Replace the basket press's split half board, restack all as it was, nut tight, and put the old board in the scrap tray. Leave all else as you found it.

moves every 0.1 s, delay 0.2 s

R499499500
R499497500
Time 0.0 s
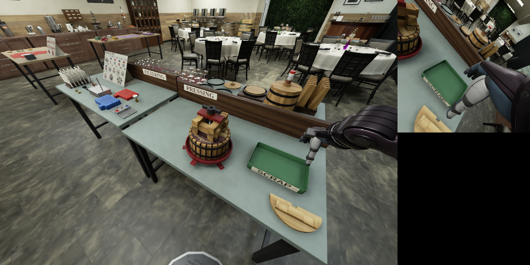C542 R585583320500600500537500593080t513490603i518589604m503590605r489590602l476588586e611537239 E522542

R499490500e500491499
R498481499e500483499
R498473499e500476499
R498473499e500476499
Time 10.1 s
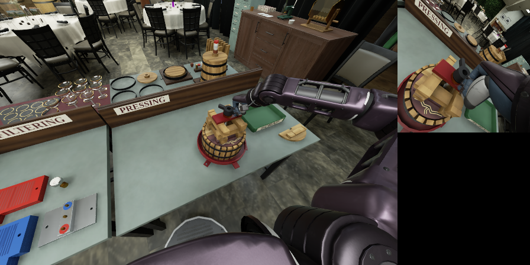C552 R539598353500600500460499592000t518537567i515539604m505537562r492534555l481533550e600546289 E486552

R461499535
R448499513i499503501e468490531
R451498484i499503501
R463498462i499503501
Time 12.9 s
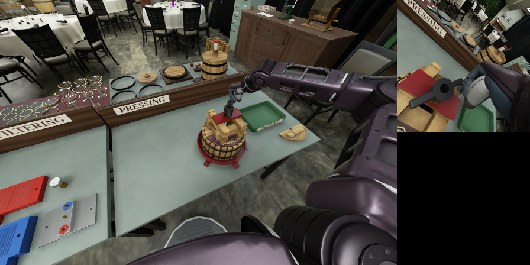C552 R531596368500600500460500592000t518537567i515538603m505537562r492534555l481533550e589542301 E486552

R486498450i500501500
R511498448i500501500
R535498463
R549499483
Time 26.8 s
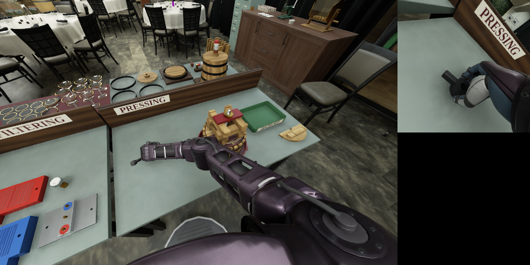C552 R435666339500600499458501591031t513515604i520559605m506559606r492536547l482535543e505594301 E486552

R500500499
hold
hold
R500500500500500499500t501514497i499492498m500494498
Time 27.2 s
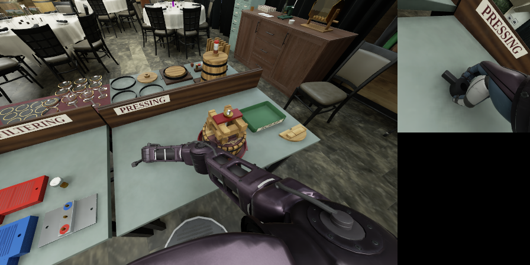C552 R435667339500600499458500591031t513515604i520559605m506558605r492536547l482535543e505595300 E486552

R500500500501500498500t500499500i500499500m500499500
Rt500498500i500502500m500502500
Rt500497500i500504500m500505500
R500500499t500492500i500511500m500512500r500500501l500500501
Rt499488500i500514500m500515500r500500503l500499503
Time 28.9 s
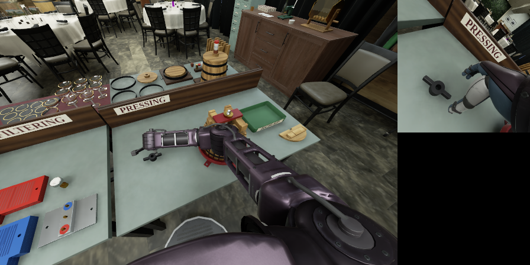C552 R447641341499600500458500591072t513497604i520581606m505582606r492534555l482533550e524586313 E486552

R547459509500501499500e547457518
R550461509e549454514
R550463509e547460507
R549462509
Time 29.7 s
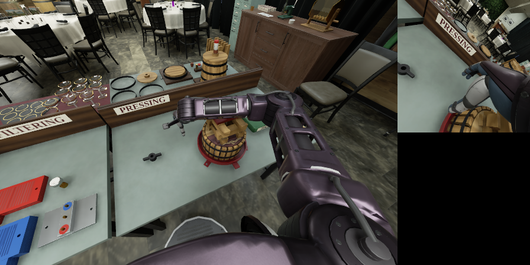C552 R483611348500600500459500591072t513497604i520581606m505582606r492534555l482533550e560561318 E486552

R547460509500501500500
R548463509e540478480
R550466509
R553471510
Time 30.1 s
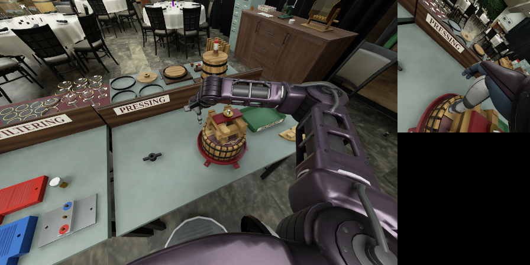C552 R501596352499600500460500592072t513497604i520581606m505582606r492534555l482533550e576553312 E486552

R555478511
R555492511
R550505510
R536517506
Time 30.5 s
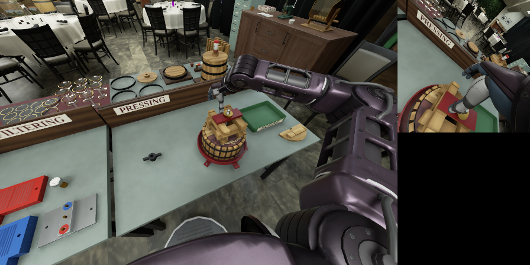C552 R519587356499600500460500592072t513497604i520581606m505582606r492534555l482533550e587549304 E486552

R519521503
R506516501
R501508500
hold
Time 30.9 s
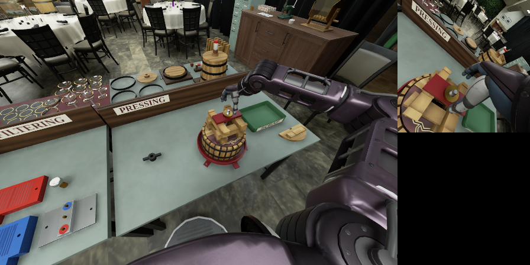C552 R531593359499600500460500592072t513497604i520581606m505582606r492534555l482533550e594552297 E486552

hold
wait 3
R497499499
hold
hold
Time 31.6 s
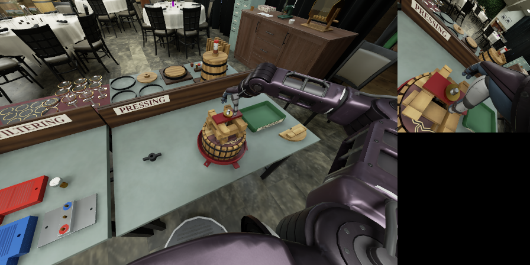C552 R532594359500600500460500592072t513497604i520581606m505582606r492534555l482533550e595552296 E486552

hold
R499513500t500505500i500496500m500496500
R499526500
R499533499t500505500m500496500
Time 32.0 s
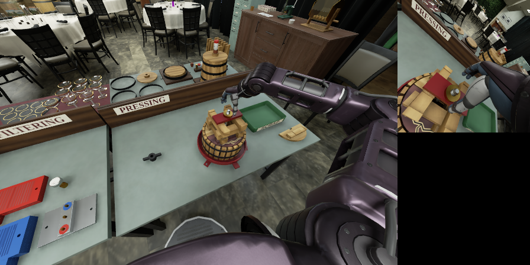C552 R531595359500600500460500592070t513498605i520581606m505581606r492534555l482533550e595553297 E486552

R499529499t500505500i500496500m500496500
R499518499t500505500m500496500
Rt500505500i500496500m500496500
Rt500505500i500496500m500495500
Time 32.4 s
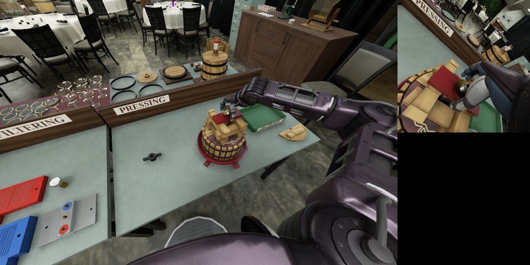C552 R531606359500600500460500592058t513504605i520575606m505576606r492534555l482533550e594556297 E486552

Rt500504500m500495500
Rt500504500i500496500m500495500
Rt500499500i500496500m500495500
Ri500496500m500495500
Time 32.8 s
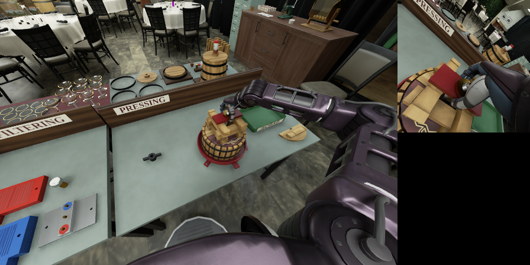C552 R531607359500600500460500592050t513508605i520571606m505570606r492534555l482533550e594557297 E486552

Ri500496500m500494500
Ri500495500m500494500
Ri500495500m500499500
Ri500494500
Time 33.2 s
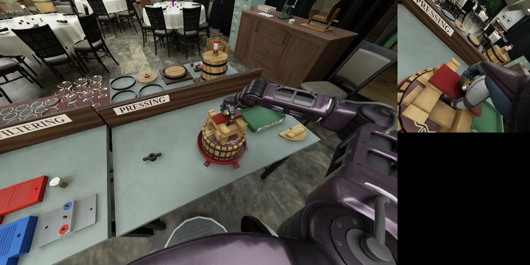C552 R531606359500600500460500592047t513507605i520567606m505566606r492534555l482533550e594557297 E486552

Rt500508500i499497499m500495498
Rt501522497i499491498m500488496r500500498l500500498
Rt502535492i498484496m500482494
Rt503536490i498482495m500481493r500500498l501500498
Rt503537490i498480495m500480493r500500498l501501498
R499498499r500500498
R499489499m499480493r500500498l500500498
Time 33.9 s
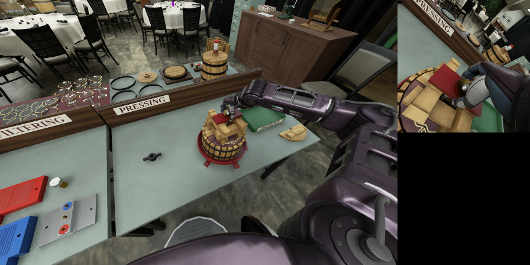C552 R531607359500600500460500592042t513509604i520564605m505564605r492534553l482533548e594557297 E486552

R499478499r500500498l500500498
R499468499
R499464498t503537489i498482495r500500498l500500498
R498461498
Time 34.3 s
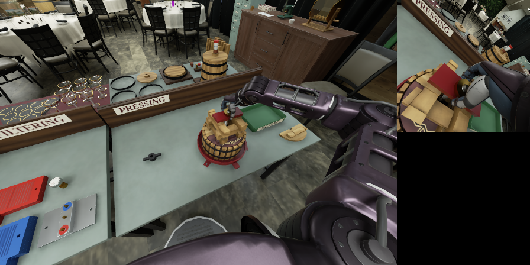C552 R531603359500600500460500592042t513509605i520563605m505563605r492534551l482534545e594556296 E486552

R496462497r500501498l500501498
R486466495
R473473491e487489513
R457485489e479493521
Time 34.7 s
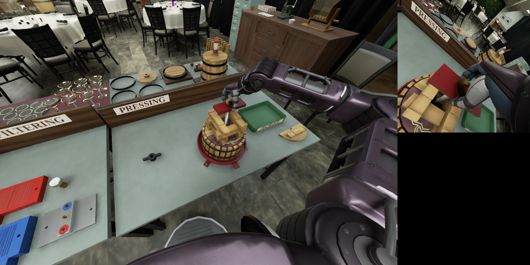C552 R529588358500600500460500592042t513509605i520563605m505563605r492535548l482534543e594551297 E486552

R448499487r499501499e473498525
R444514487e468505527
R446524488e466508525
R451533491
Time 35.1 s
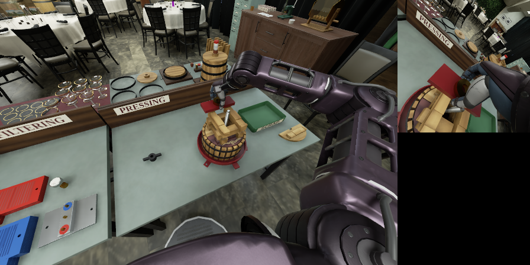C552 R512588354500600500460500592042t513509605i520563605m505563605r491536547l482535543e584551306 E486552

R455537492
R460542494
R463546495
R467549497
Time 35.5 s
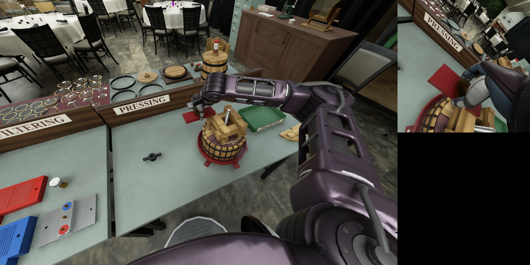C552 R495602352500600500460500592042t513509605i520563605m505563605r491536547l482535543e571557314 E486552

R469551498e469528507
R470551499e470529504
R471551499e468529502
R472551499e468531499
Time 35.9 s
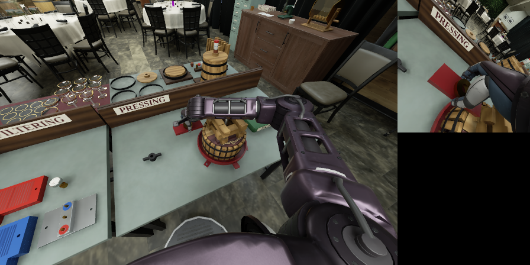C552 R483622351500600500460500592042t513509605i520563605m505563605r491536547l482535543e559568317 E486552

R473552499e467530497
R474552500e466530495
R475549500e466528493
R479540500e470524492
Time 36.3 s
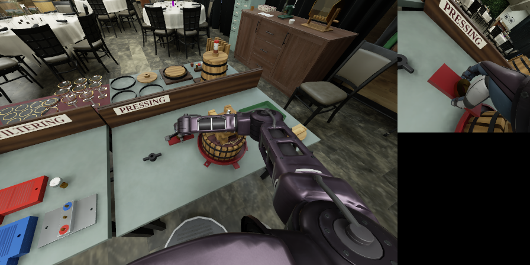C552 R473642351500600500460500592042t513509605i520563605m505563605r491536547l482535543e547580316 E486552

R484529499e477517493
R492515499e487509496
Re495504499
R500497500501501500500
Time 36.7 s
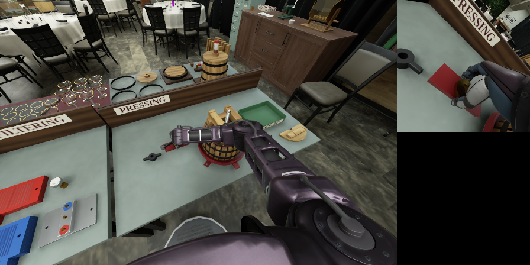C552 R466656351500600500460500592042t513509605i520563605m505563605r491536547l482535543e538587313 E486552

hold
hold
hold
hold
hold
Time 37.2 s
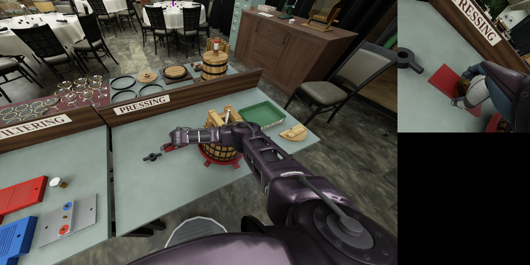C552 R466656352500600500461499592042t513509605i520563605m505563605r491536547l482535543e538587313 E486552

R500497498
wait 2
R500497499
Ri498482496m499481494
hold
R500504499
R500516500
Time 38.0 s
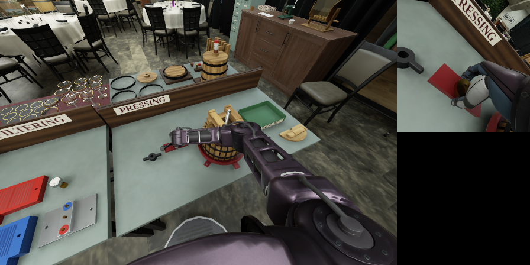C552 R466656352500600500461500592042t513509605i520564605m505564606r491536547l482535543e538587313 E486552

R499524500
R499523500499500500500
R499517499
R499512499
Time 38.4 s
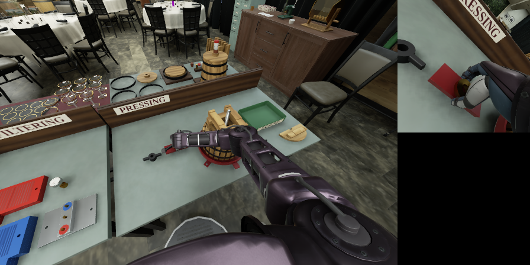C552 R467664352500600500461500592042t513509605i520564606m505564606r491536547l482535543e535591311 E486552

R499508498
hold
R500499499
hold
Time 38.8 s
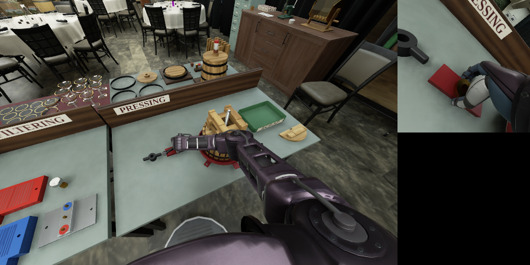C552 R466668352500600499461500592042t513509605i520564606m505564606r491536547l482535543e533594309 E486552

hold
R500500499t501520497i500490498m500490497
R500500499500500501500t499500500i500499500m500499500
Rt500498500i500502500m500502500
Rt500496500i499504500m500504500
Rt500493499i500510499m500511499r500500501l500500501
Rt500490499i500514499m500514499r500499504l501498502
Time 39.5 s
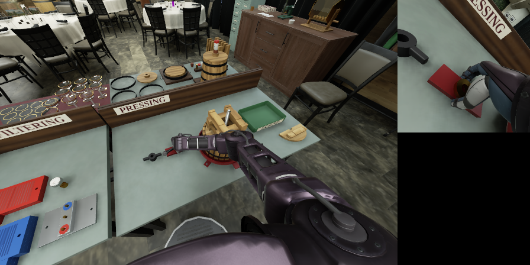C552 R466668352499600500461500592046t513506605i520565606m505565606r491536547l482535543e534594309 E486552

Rt500495500i500510500m500510500r500499503l500498504
Rt500499500m500504500r500499505l500499503
R499492499t500507501i500495501m500497500r500499505l500500505e501493505
R499479499500500499500t500518500i500488500m500490499r500499503l501500502
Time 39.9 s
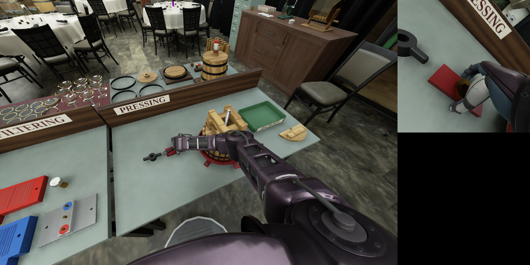C552 R467668352499600499461500592067t513498604i520578605m505578606r491535550l482533546e534594309 E486552

R501463499501498498500t500505501i500499500m500499500r500500503l501500503
R506453498501495498500t501517499i500493500m500492499r500500499l501500500
R511449498502490499500t500495500i500503500m501502500r500500501l500500501
R517450497504484499500e535468512
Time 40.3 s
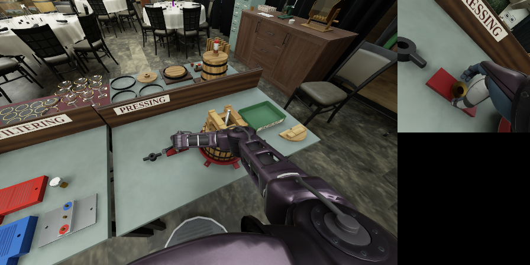C552 R467659352500600500459500591050t513509605i520572606m505573605r491534555l482533549e538587313 E486552

R520456497505480498500l500500501e537466509
R520462496505479498500e535467506
R520466497504479498500
R519469497504478498500
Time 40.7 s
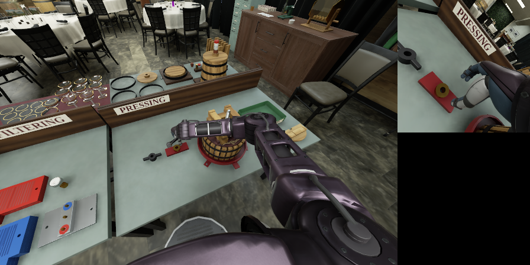C552 R472643352501600505444496583053t513507605i520573606m506573605r491534555l482533550e548579317 E486552

R519471497505478497500
R518472497505478498500
R517473497505479498500
R517473497505479498500
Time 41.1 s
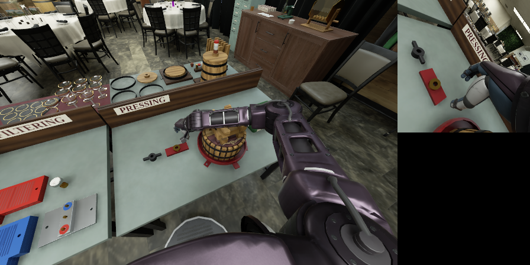C552 R481630351502599513421494561055t513505605i520573606m506574605r491534555l482533550e562565317 E486552

R517473497505478498500
R518474497505478498500
R518475497504478498500
R519475497505479497500
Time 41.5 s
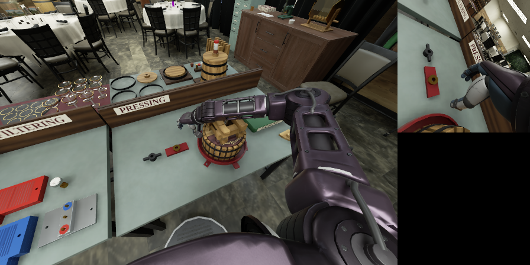C552 R487620351499598519407492536055t513505605i520573606m506574605r491534555l482533550e570554315 E486552

R521474497505478497500
R522475496505478497500
R524475496505478498500
R526476496505478498500
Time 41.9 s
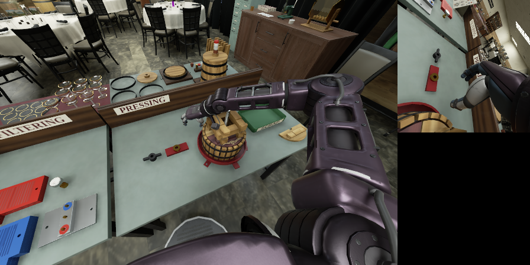C552 R495610350496597525401494508055t513505605i520573606m506574605r491534555l482533550e577546311 E486552

R531476496505478498500
R535478496505478498500
R540485495504480498500e521501482
R544495495504483498500
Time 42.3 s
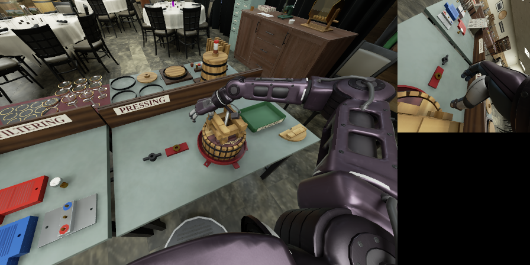C552 R504602349492595529401496483055t513505605i520573606m506574605r491534555l482533550e584547306 E486552

R540507496502488499500
R528517497501494499500
R514519498
R504512499
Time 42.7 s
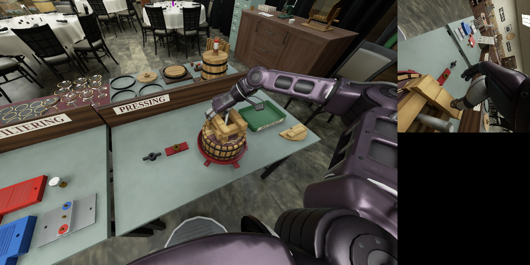C552 R521599348486594531408499461055t513505605i520573606m506574605r491534555l482533550e593548299 E486552

hold
hold
hold
hold
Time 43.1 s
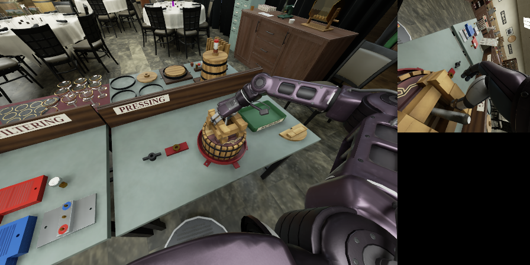C552 R524603348486594531408500460055t513505605i520573606m506574605r491534555l482533550e593550298 E486552

hold
hold
R498500500
hold
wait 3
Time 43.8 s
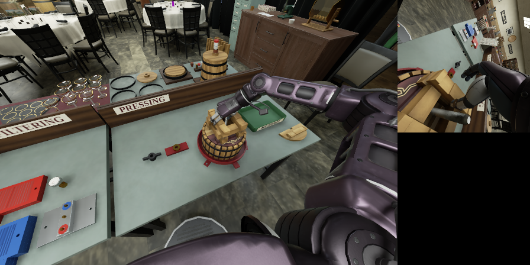C552 R523603348486594531408500460055t513505605i520573606m506574605r491534555l482533550e593550298 E486552

R499508499t500503499i500496499m500495500
R500516499501499500500
R500521498t500504500i500496500m500495500
R500517499t500505500i500495500m500495500
R499511499t500506500i500495500m500495500
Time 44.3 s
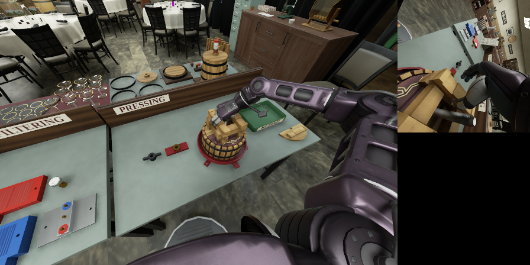C552 R523607348486594531409500460049t513508604i520569605m506569605r491534555l482533550e593551299 E486552

R499504499i500495500m500495500
Rt500504500i500495500m500495500
Rt500504500i500496500m500495500
Rt500504500i500496500m500495500
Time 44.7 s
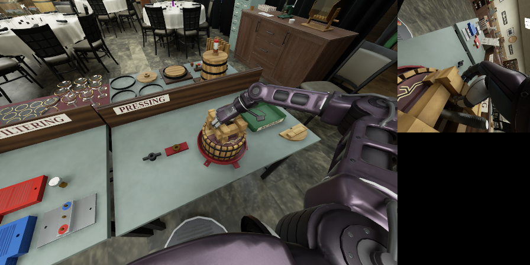C552 R523611348486594532409500459036t513514604i520563605m506563605r491534555l482533550e593553299 E486552

Rt500504500i500496500m500495500
Rt500504500i500496500m500495500
Rt500499500i500496500m499500500
Rt500504499i500499500m499498499
Rt501514497i499495499m499494498r500500498l500500498
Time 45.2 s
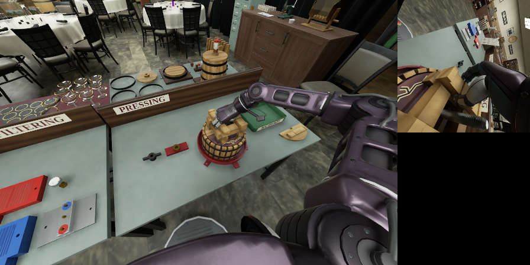C552 R524611348486594532409500459029t513516605i520558605m506558606r491534555l482533550e593553299 E486552

Rt502524494i499492498m500490496l501500498
Rt502524493i499490497m500489496r500500497
Rt502524493i499488497m500487496l501501498
R499494499r500500498
R499483499r500500498l500500498
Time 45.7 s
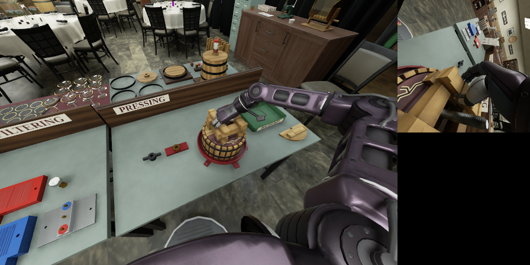C552 R524611348486594532409500459026t513519604i520558605m505558605r491534553l482533548e593553299 E486552

R498472498r500500498l500500498e502489497
R496465496e503484496
R489466490m499488495r500500498l500500498
R478472482
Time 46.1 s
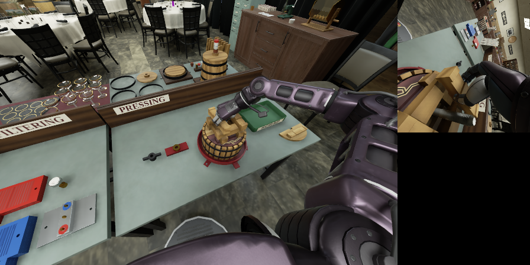C552 R523603348486594532409500459026t513518604i520558605m506557606r492534551l482534545e593550298 E486552

R467482473
R458494466r500501498l500501499
R454507462
R454516461501500501500e484498515
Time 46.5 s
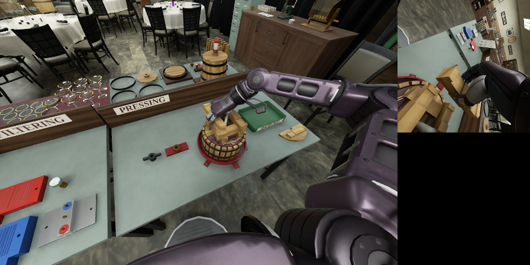C552 R515596341486594532409500460026t513518604i520558605m505557606r492534549l482533544e593547298 E486552

R456523462e479498518
R458527463
R459532464
R460534465501500500500
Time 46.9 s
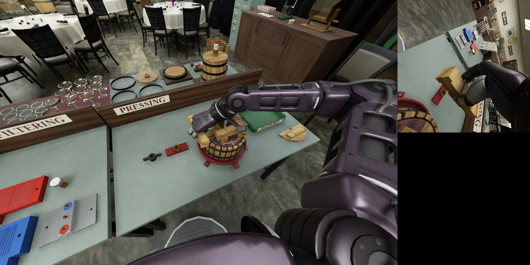C552 R496604325486593533409500460026t513518604i520558605m505557606r492535548l482534543e584546306 E486552

R462537466501500501500
R462537467
R462538467501500501500
R462536468
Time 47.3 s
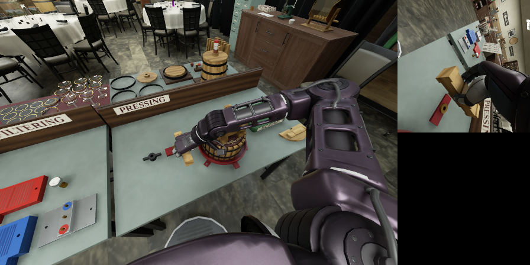C552 R482617312485593533409500459026t513518604i520558605m505557606r492535548l482534543e571555314 E486552

R462535468
R460535467501501501500
R460534466
R460534466
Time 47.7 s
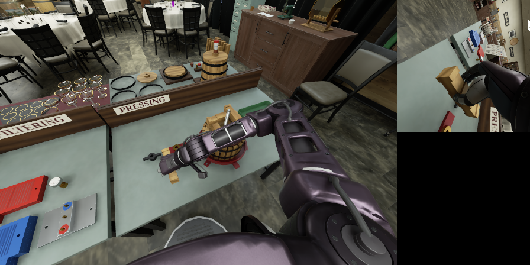C552 R469629302485593534409500459026t513518604i520558605m505557606r492535548l482534543e560569317 E486552

R461534467501500500500
R462534467
R466531471
R473526476501500500500
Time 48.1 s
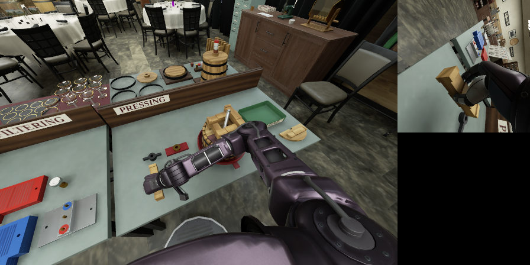C552 R453644288484593534409500460026t513518604i520558605m505557606r492535548l482534543e539590312 E486552

R483517485
R492508492
hold
hold
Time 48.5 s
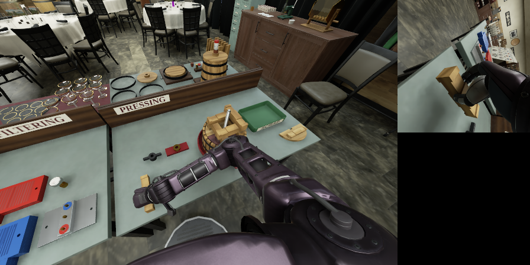C552 R445651281485592535408500460026t513518604i520558605m505557606r492535548l482534543e531598307 E486552

R500500500
hold
hold
R500500500
R501501500
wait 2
